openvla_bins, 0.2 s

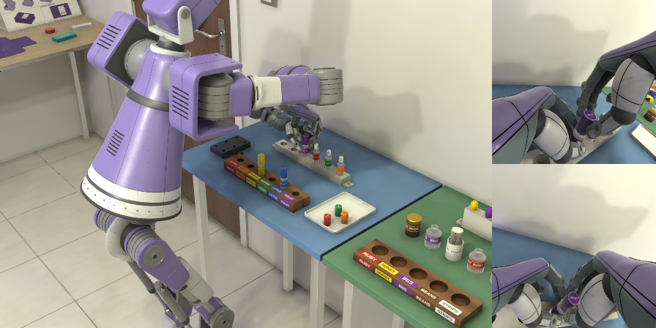R 190 -85 2013, 4 86 51, 99 -10 10, 19, tips 15 30 123, 24 63 125, 5 64 125, -10 43 56. L 190 -53 2038, 26 86 -44, -96 17 -23, 14, tips 15 -31 124, 24 -60 125, 6 -60 126, -10 -43 56. Base. Camera 1868, -3 -86 -51

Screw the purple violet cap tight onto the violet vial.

128 128 128 125 60 87 49 128 128 128 128 128 128 128 128 128 128 128 128 128 128 128 128 128 128 0 128 128 128 128 128 128 128 128 128 128 128 128 128 128 128
